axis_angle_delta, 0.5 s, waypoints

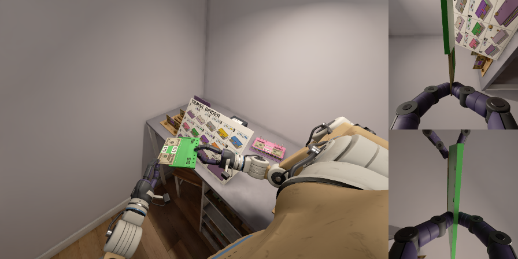R 376 -323 230, 83 55 5, 0 -10 100, 0, tips 0 -5 144, 0 9 146. L 429 -174 228, 66 -75 -3, -5 -1 -100, 0, tips 0 4 145, 0 -8 145. Base. Head -40 39. Camera 79 -59 670, 59 -50 -63, -65 -76 0

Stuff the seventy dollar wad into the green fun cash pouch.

right position: 2.3 2.0 -0.2; rotation: -0.80 0.44 0.41 0.1; thumb: 0.0 2.7 -1.8; index: 0.0 -4.3 -3.4
left position: 0.0 0.0 0.0; thumb: 0.0 -2.7 -1.8; index: 0.0 4.2 -3.4
base: 0.0 0.0 0.0
head: 0.1 0.0
